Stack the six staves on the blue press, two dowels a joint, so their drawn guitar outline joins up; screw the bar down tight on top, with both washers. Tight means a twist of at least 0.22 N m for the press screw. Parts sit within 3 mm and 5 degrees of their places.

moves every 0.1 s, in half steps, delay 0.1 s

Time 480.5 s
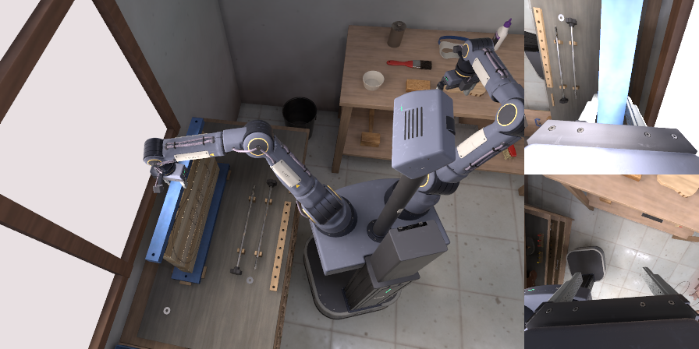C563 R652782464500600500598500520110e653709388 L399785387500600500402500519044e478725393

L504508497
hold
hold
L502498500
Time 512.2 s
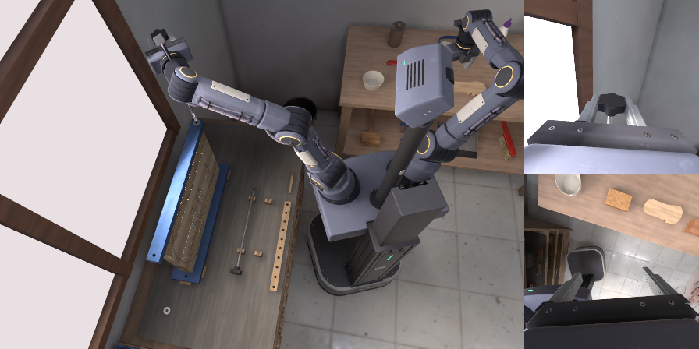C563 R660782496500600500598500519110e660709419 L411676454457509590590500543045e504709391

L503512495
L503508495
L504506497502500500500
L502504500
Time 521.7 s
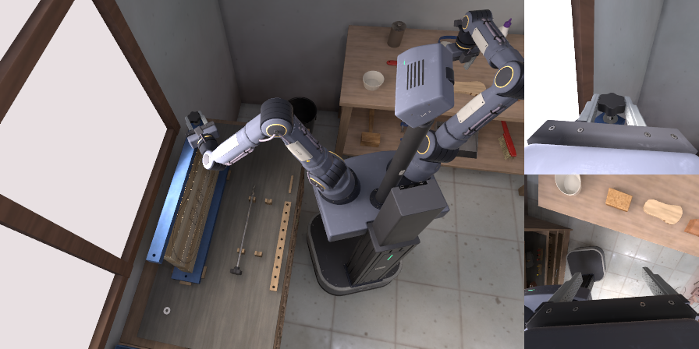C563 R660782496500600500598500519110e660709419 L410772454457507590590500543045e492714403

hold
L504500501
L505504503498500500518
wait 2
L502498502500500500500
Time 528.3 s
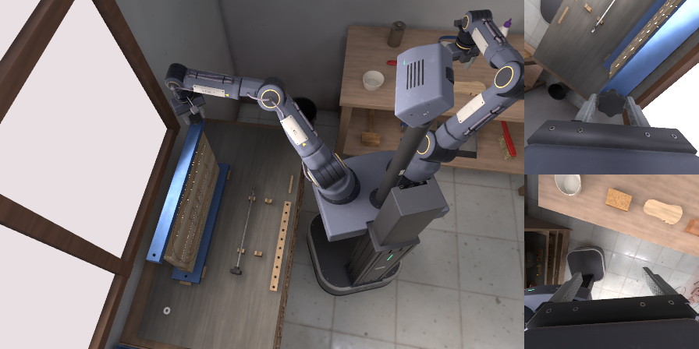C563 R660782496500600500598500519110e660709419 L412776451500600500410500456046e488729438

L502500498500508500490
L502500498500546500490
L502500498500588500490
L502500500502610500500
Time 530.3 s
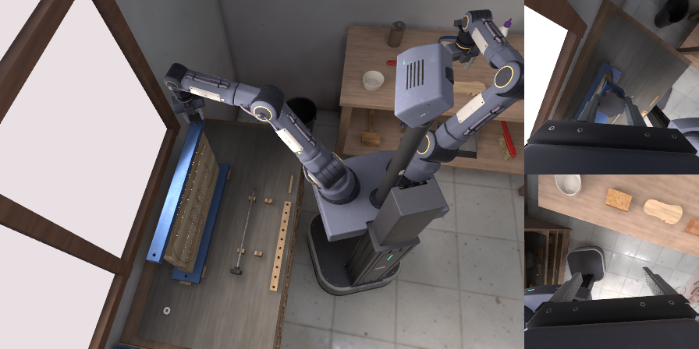C563 R660782496500600500598500519110e660709419 L412776452500600500599500515045e485724424

L503500495500616500500
L503500495500612500500e497500495
L503500495500616500500
L501500496500616500500
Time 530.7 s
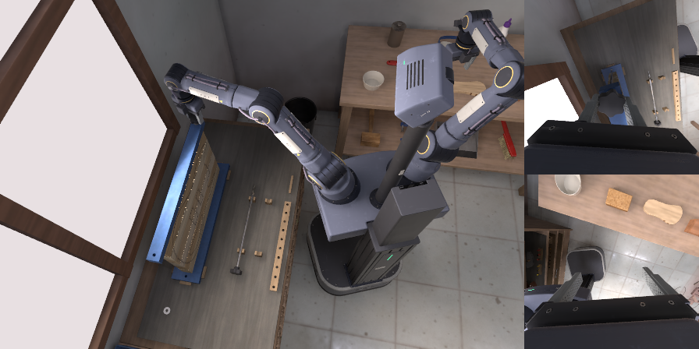C563 R660782495500600500598500519110e660709419 L412776452500600500577500436045e484723421

L501500496500610500500
L502500498500590500500
L502500498500566500500
L502498498500536500500
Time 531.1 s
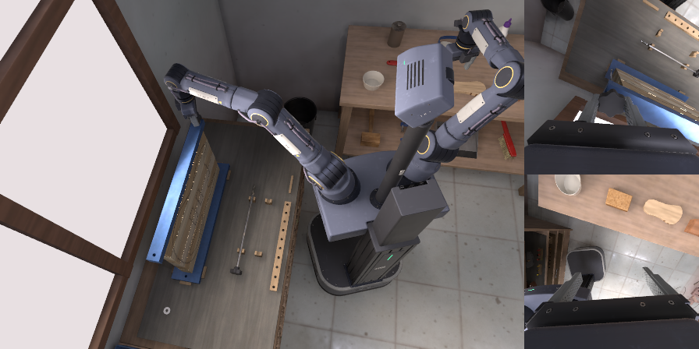C563 R660782495500600500598500519110e660709419 L412776451500600500511500401045e483723419

hold
L502498498500502500500
hold
L502498498500500500514
L502498498500500500513
hold
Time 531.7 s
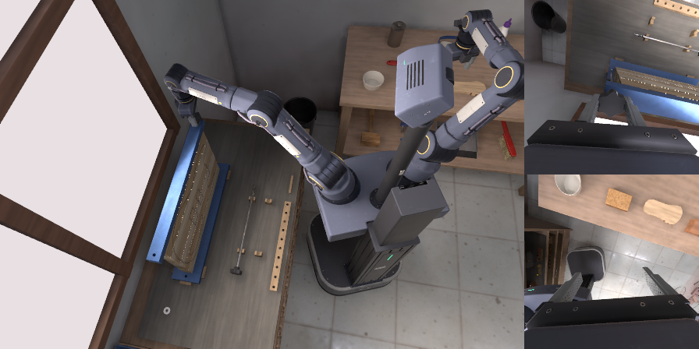C563 R660782496500600500598500519110e660709419 L412776451500600500495500400045e483723418

hold
hold
hold
L502500498500492500500
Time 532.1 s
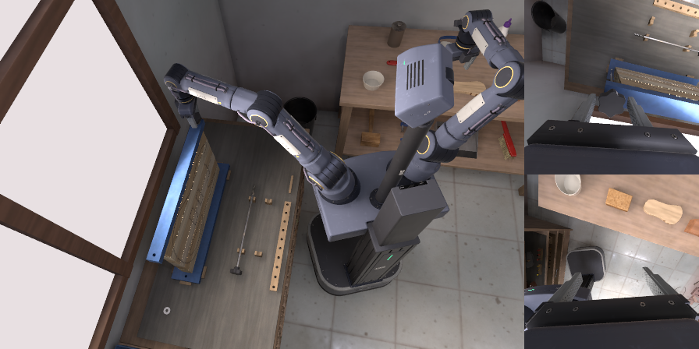C563 R660782496500600500598500519110e660709419 L412776451500600500495500400058e483723418

L502500498500454500500
L502498498500412500500
L502498500500392500500
L502498498500386500500
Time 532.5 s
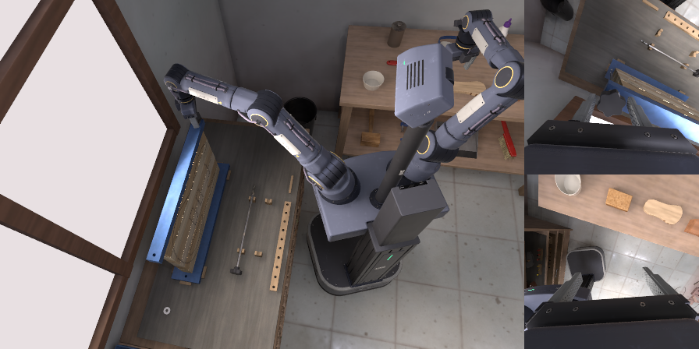C563 R660782496500600500598500519110e660709419 L412776451500600500527500404058e483724419

L502498498500384500500
L504498497500386500500e508500519
L504498499500386500500
L502498498500384500500
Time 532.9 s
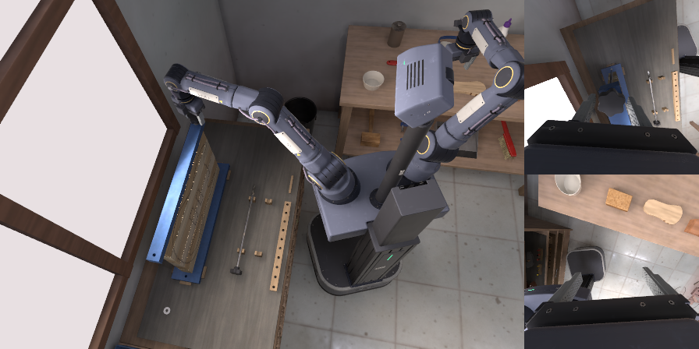C563 R660782495500600500598500519110e660709419 L412776451500600500589500454058e485724422

L502498498500386500500
L502498498500386500500
L502500498500386500500
L502500498500384500500
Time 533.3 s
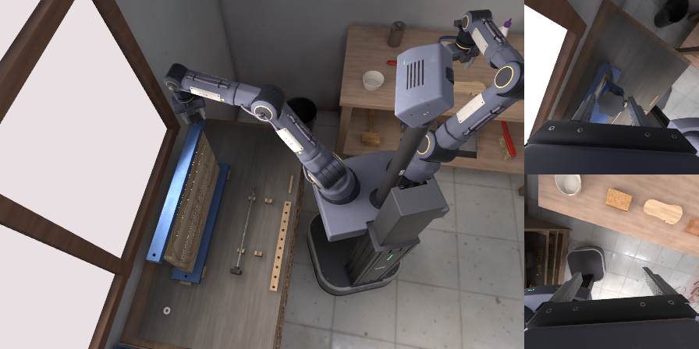C563 R660782495500600500598500519110e660709419 L412776451500600500594500535058e486724425

L502498500500386500500
L502498498500384500500
L502498498500382500500e504508522
L502498498500386500500
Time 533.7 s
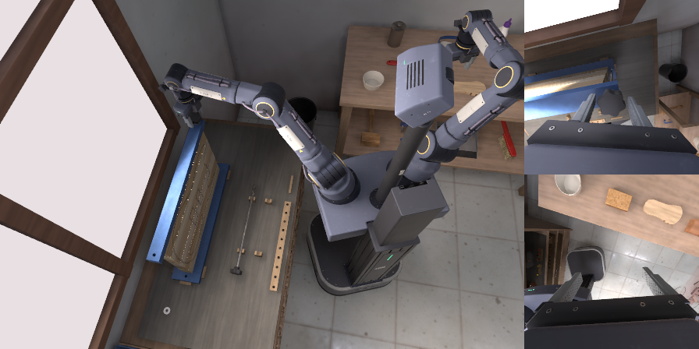C563 R660782496500600500598500519110e660709419 L412776451500600500537500593058e487724427

L502498498500384500500
L502498498500386500500
L502500498500384500500
L502498498500386500500
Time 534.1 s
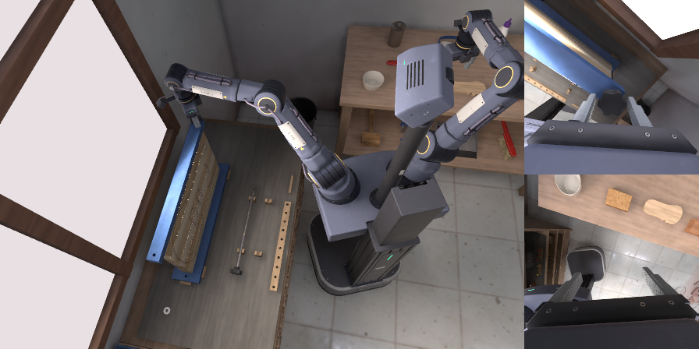C563 R660782496500600500598500519110e660709419 L412776451500600500455500589058e487726431

L502498498502386500500e504508520
L502498498500384500500
L502498500500386500500
L502498498500390500500
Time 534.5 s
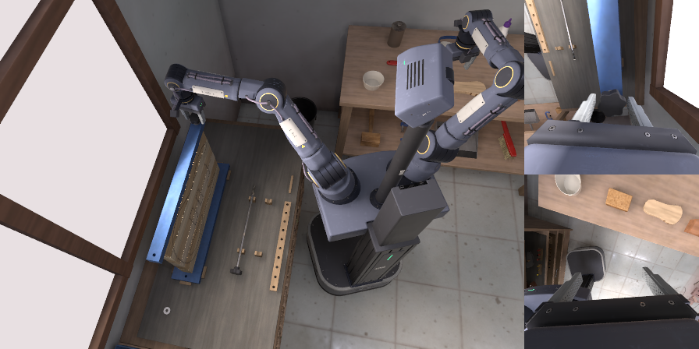C563 R660782496500600500598500519110e660709419 L412776451500600500404500527058e488728435

L502498498500406500500
L502498498500428500500
L502498498500462502500
L504500497500486500500
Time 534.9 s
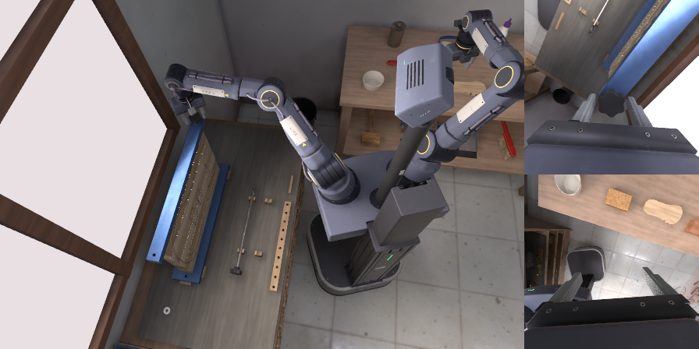C563 R660782496500600500598500519110e660709419 L412776451500600500408500460058e488729437

hold
L502498498500500500460
L502498498500500500460
L502498498500500500460
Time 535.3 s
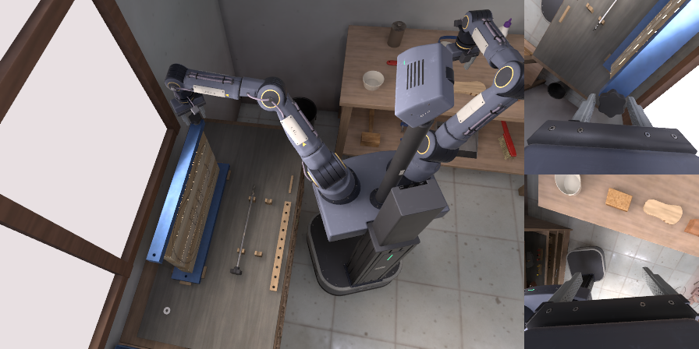C563 R660782496500600500598500519110e660709419 L412776451500600500411500455058e488729437

L502498498500500500460
L502498500500500500490
L502498500500500500490
L502498500500508500490
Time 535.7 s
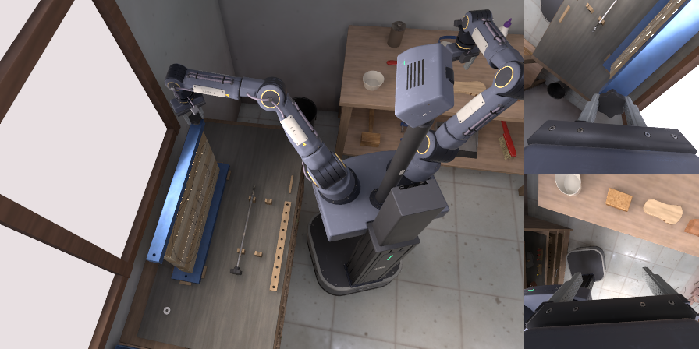C563 R660782495500600500598500519110e660709419 L412776451500600500411500454045e488729437

L502498500500548500500
L502498500500590500500
L502498500500612500500e500494490
L502498500500616500500
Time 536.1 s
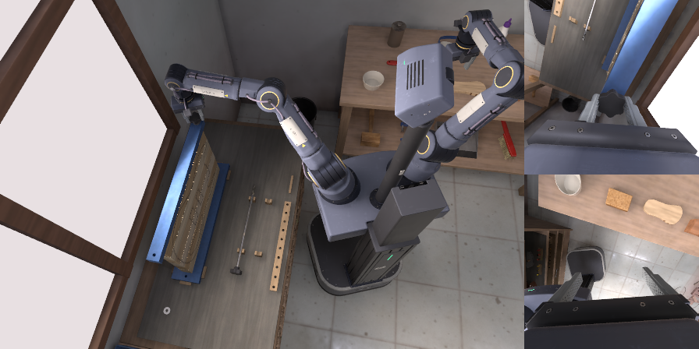C563 R659782495500600500598500519110e660709419 L412776451500600500400500495045e488728436

L504498499502614500500
L504498499502614500500
L504498499502614500500
L504498499502618500500
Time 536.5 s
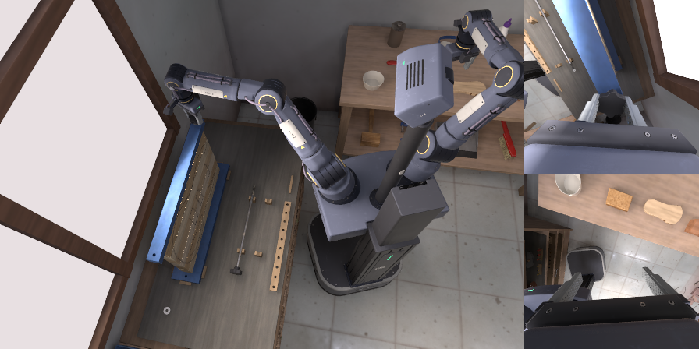C563 R659782496500600500598500519110e660709419 L412776451500600499429500571045e488727433

L504498499502616500500
L506498499502616500500e498496488
L506498499502616498500
L505498497502616498500
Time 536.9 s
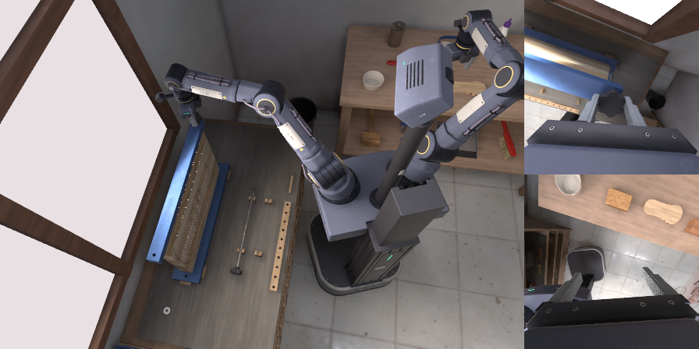C563 R659782496500600500598500519110e660709419 L412776451499600500504500600045e487725430

L505498497502616498500
L505498497500616498500
L505498497500616498500
L505498497500618498500
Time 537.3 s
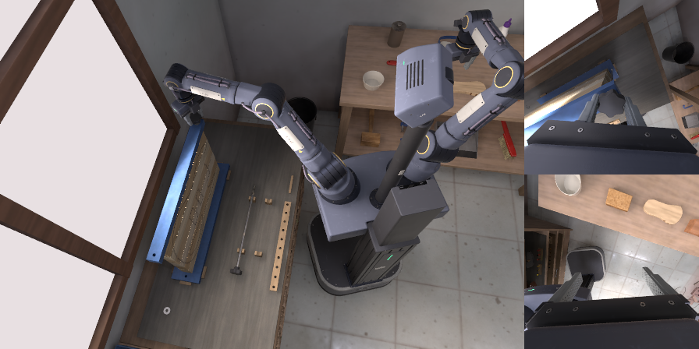C563 R659782496500600500598500519110e660709419 L412776452499600500577501564045e486724426

L505498495500616498500
L503498495500618498500
L503498495500616498500
L503498495500616498500e497500495
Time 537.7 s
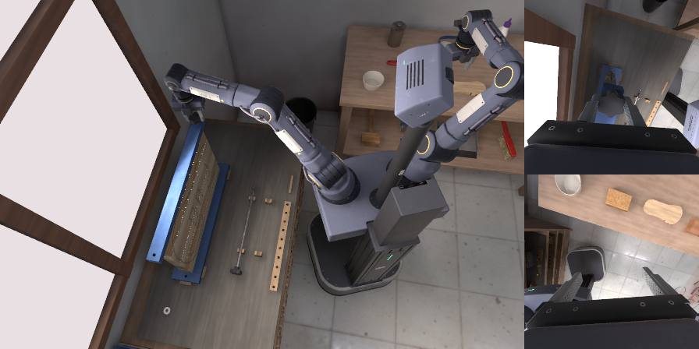C563 R660782496500600500598500519110e660709419 L412776452499600500599501484045e485724423

L503498495500612498500
L503498495500614500500
L501498496500616500500
L501498496500614500500
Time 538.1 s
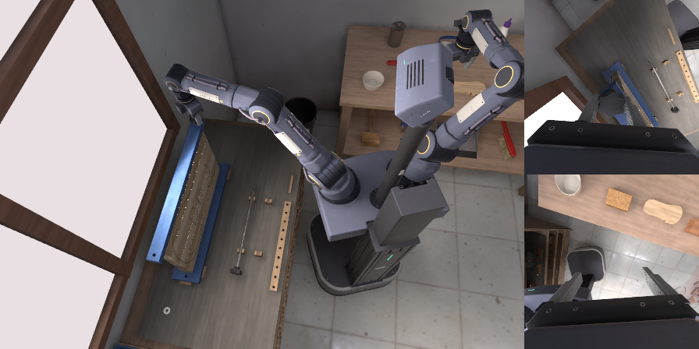C563 R660782496500600500598500519110e660709419 L412776452500600500556500417045e484723421

L501498496500608500500
L502498498500592500500
L502498498500554500500
L502498498500522500500
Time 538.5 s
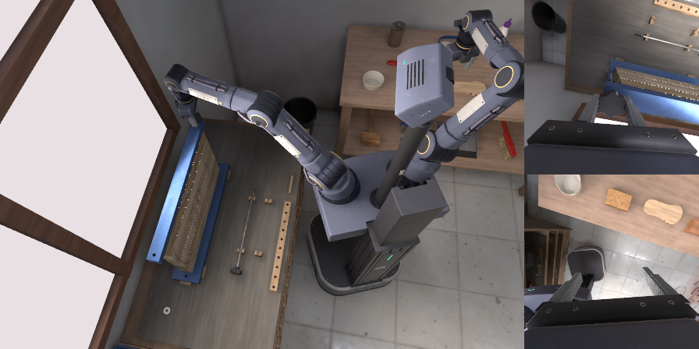C563 R660782495500600500598500519110e660709419 L412776451500600500489500401045e483723418

hold
hold
L502498498500500500514
L502498498500500500513
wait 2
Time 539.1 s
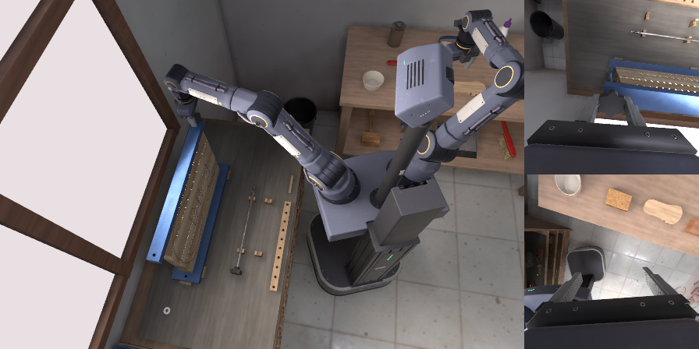C563 R660782496500600500598500519110e660709419 L412776451500600500484500401045e483723418

hold
hold
L502498498500492500500
L502498498500454500500
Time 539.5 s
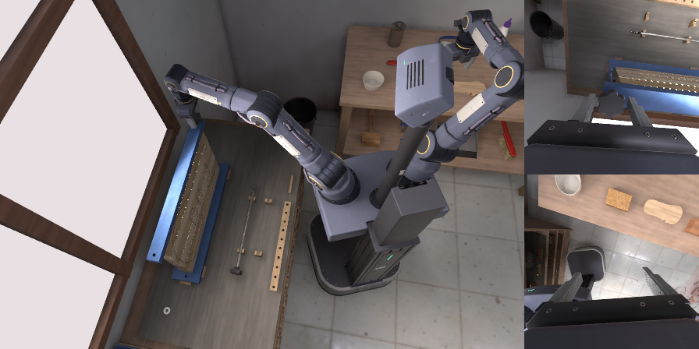C563 R660782496500600500598500519110e660709419 L412776451500600500484500401059e483723418

L502498500500412500500
L502500500500390500500
L502500498500386500500
L502498498500386500500e506502519
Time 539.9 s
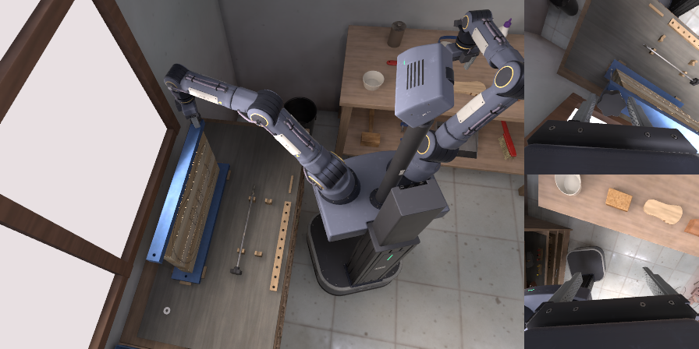C563 R660782496500600500598500519110e660709419 L412776451500600500537500407058e484723419

L502498498500386500500
L502498498500384500500
L502498498500386500500
L502498498500386500500
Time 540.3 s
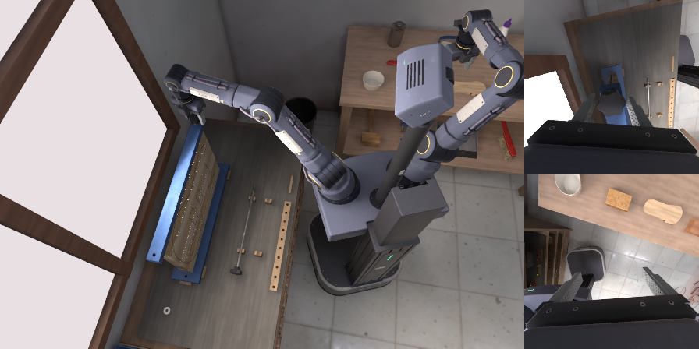C563 R660782496500600500598500519110e660709419 L412777451500600500594500465058e485723422

L502498498500386500500
L502498498500388498500
L502498498500386498500
L502500498500382500500
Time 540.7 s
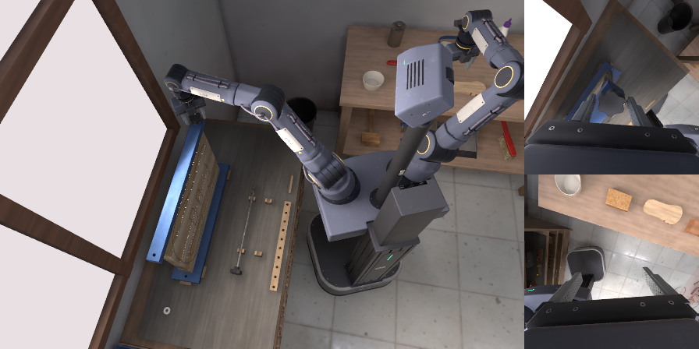C563 R660782496500600500598500519110e660709419 L412776451500600500590500544058e486724425

L504498499500384500500e508504521
L504498497500384500500
L502498498500386500500
L502498498500384500500
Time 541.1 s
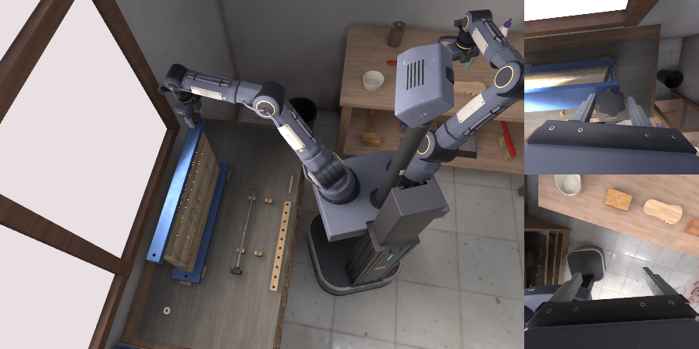C563 R660782496500600500598500519110e660709419 L412776451500600500527500596058e487725428

L502498498500384500500
L502498498500384500500
L502500498500384500500
L502498500500388500500e504510522
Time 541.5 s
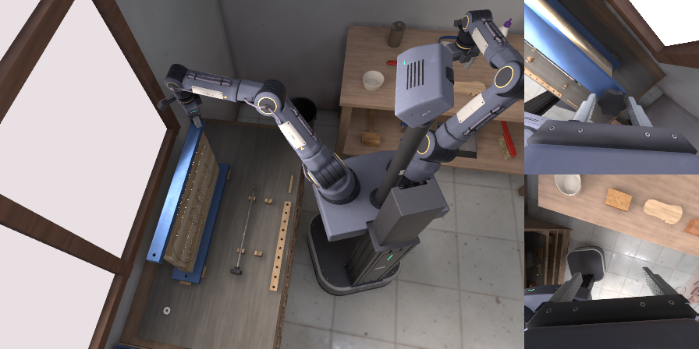C563 R660782496500600500598500519110e660709419 L412776451500600500445500584058e488726431

L502498498500384500500
L502498498500384500500
L502498498500388500500
L502498498500406500500
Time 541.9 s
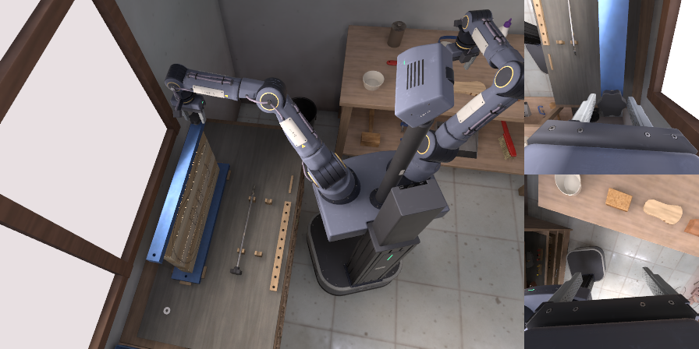C563 R660782496500600500598500519110e660709419 L412776451500600500401500516058e488728435

L502500498500428500500
L502500498500460500500
L502498498
hold
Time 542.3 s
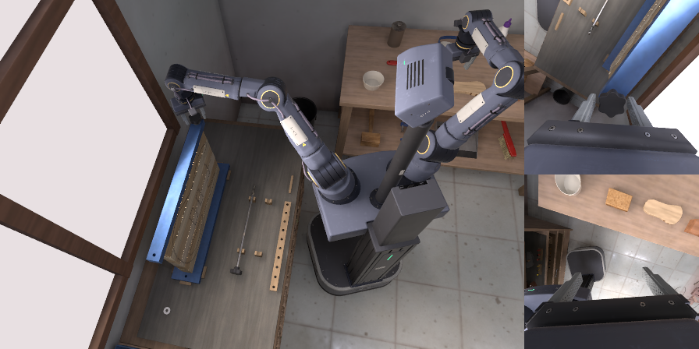C563 R660782496500600500598500519110e660709419 L412777451500600500407500464058e488729437

L502498498500500500460
L502498498500500500460
L502498498500500500460
hold
hold
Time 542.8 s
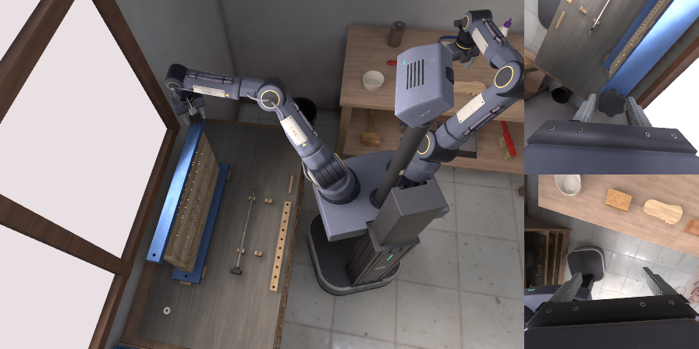C563 R660782496500600500598500519110e660709419 L412776451500600500407500464049e488729437

L502498498500502500460
L502498498500508500490
L502498498500546500490
L502498498500588500490e500494492
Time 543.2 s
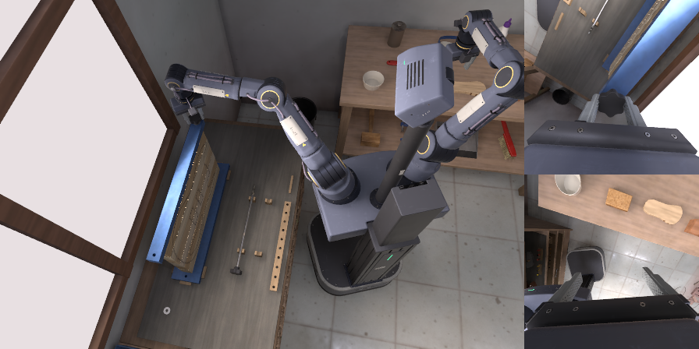C563 R660782496500600500598500519110e660709419 L412776451500600500405500469045e488729437

L504498497502610500500
L504498497502616500500
L504498497502618500500
L504498497502614500500
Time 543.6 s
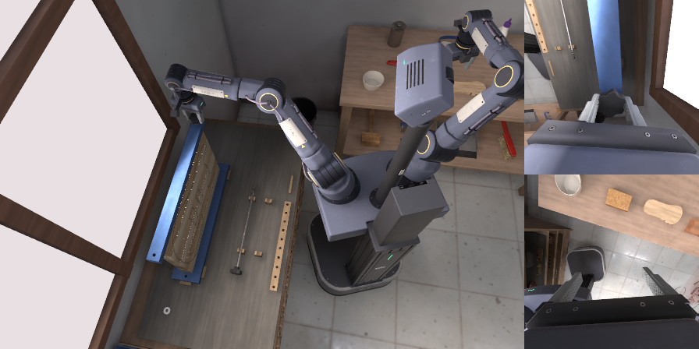C563 R660782496500600500598500519110e660708419 L412777451500600500411500545045e488727434

L504498497502616500500e498496488
L504498497502616500500
L504498497502614500500
L504498497502614500500
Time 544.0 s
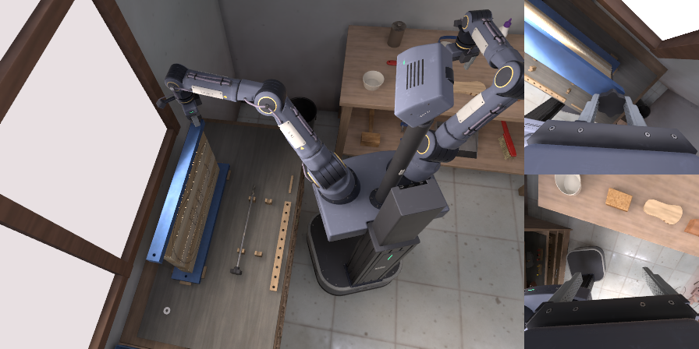C563 R660782496500600500598500519110e660709419 L412777451500600500473500596045e488726431

L504498497500616500500
L504498497500614498500
L504498497500614498500
L504498497500618498500
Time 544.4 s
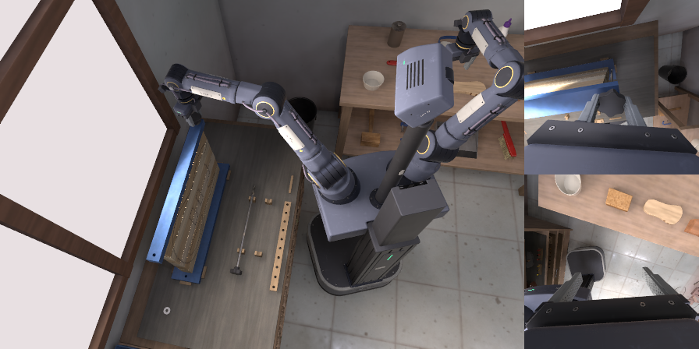C563 R660782495500600500598500519110e660709419 L412777451500600500554500584045e487724427

L504498497500614498500
L504498497500616498500
L504498497500614498500e496500493
L504498497500616500500
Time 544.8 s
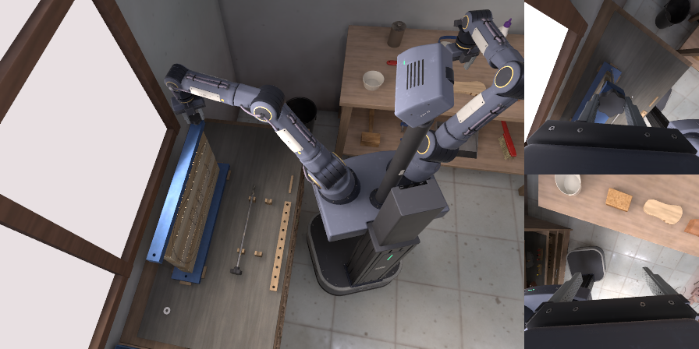C563 R660782496500600500598500519110e660709419 L412777452500600500598500517045e485724424

L504498497500616500500
L504498497500616500500
L503498495500614500500
L504498497500614500500
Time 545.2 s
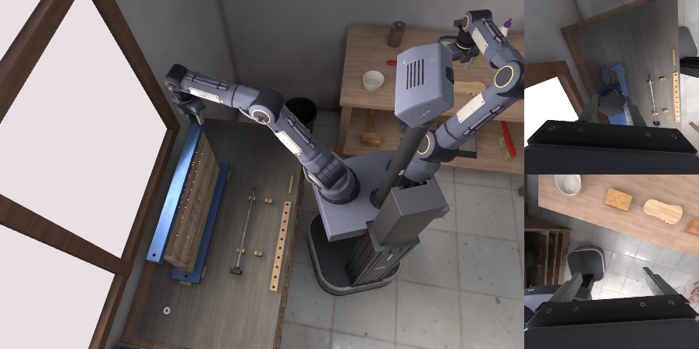C563 R660782496500600500598500519110e660708419 L412777451500600500578500438045e485723421

L504498497500614500500
L502498498500612500500
L502498498500594500500
L502498498500574500500
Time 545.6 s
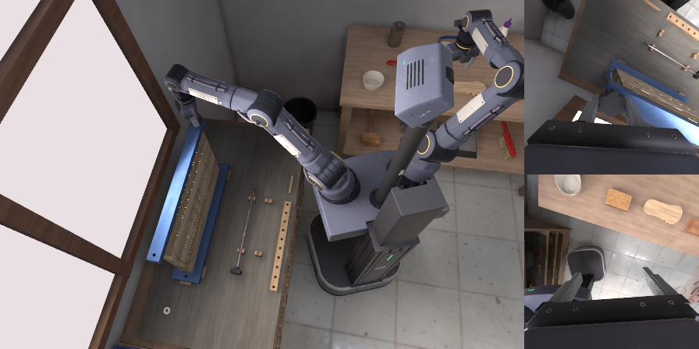C563 R660782495500600500598500519110e660708419 L412777451500600500510500401045e483723418

L502498498500542500500
hold
hold
hold
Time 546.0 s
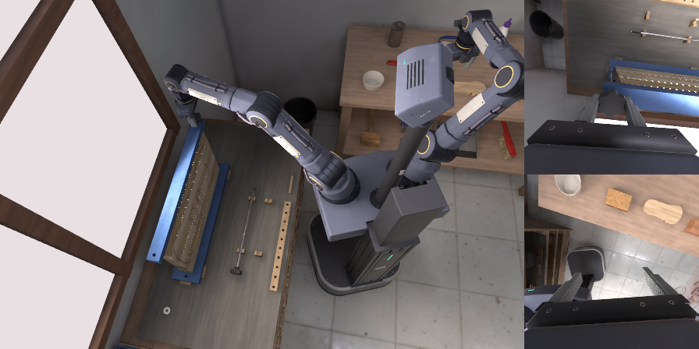C563 R660782496500600500598500519110e660708419 L412777451500600500484500401045e483723417

L502498498500500500515
L502498498500500500513
hold
hold
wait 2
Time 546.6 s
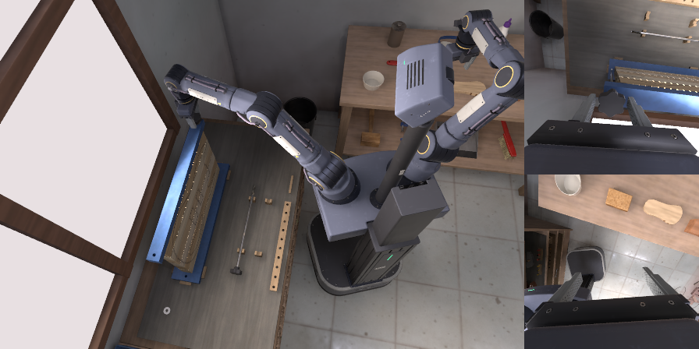C563 R660782496500600500598500519110e660708419 L412777451500600500484500401058e483723417

L502500498500476500500e504502509
L502498498500430500500
L504498499500398500500
L504498497500388500500
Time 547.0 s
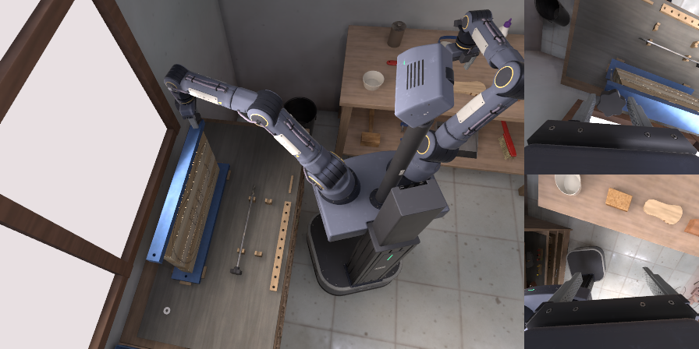C563 R660782496500600500598500519110e660709419 L412777451500600500517500401058e483723419

L502500498500386500500
L502498498500382500500
L502498500500386500500
L502498500500386500500
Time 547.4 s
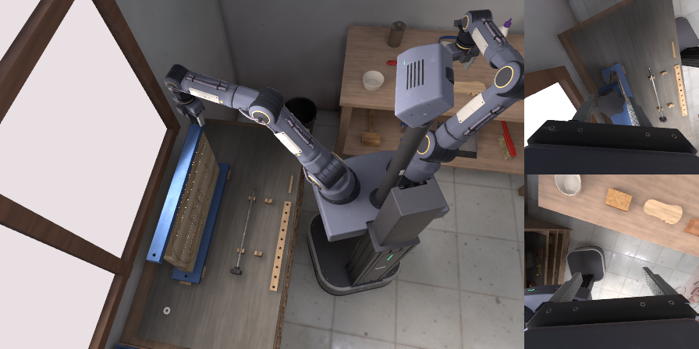C563 R660782496500600500598500519110e660709419 L412777451500600500584500446058e484723421

L502498498500386500500
L502498498500386500500e506504519
L501498496500384500500
L502498500500386500500
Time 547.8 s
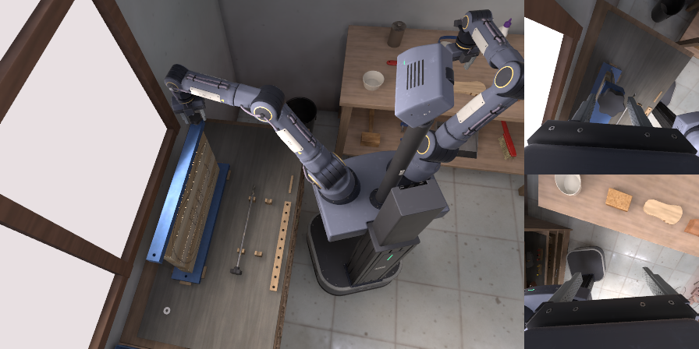C563 R660782495500600500598500519110e660709419 L412777451500600500597500525058e486724424

L502498498500384500500
L502498498500384500500
L502498498500386500500
L502498500500384500500
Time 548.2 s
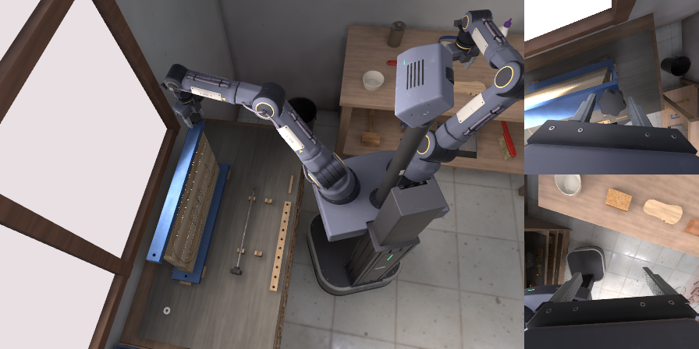C563 R660782496500600500598500519110e660709419 L412777451500600500545500589058e486724427

L502500498500386500500e504508522
L502500498500388500500
L504498497500384500500
L502498498500384500500
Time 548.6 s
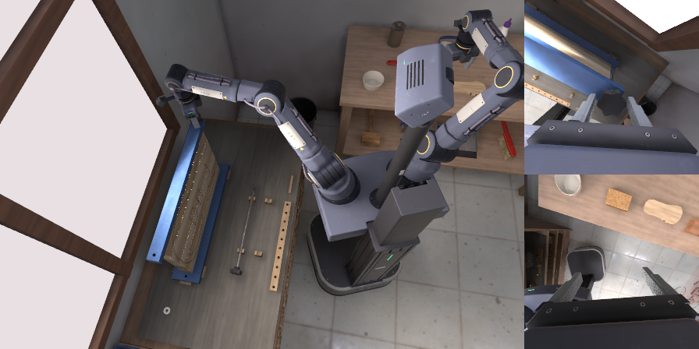C563 R660782496500600500598500519110e660709419 L412777451500600500465500594058e487726431

L502498498500386500500
L502498498500384500500
L502498498500384500500e504510520
L502500498500386502500
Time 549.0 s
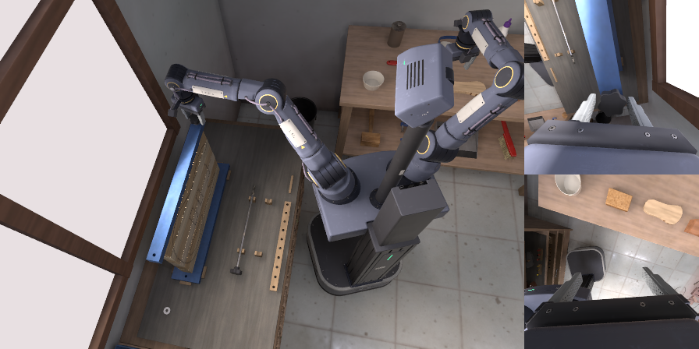C563 R660782496500600500598500519110e660709419 L412777451500600500407501537058e488727433

L502498500500396502500
L502498498500416500500
L502498498500446500500
L502498498500474500500
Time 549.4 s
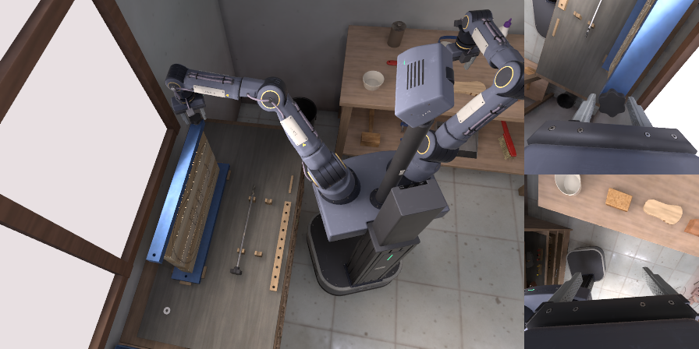C563 R660782496500600500598500519110e660709419 L412777451500600500405500470058e488729437

L502498498
hold
L502500498500502500460
L502498498500500500460
L502498498500500500460
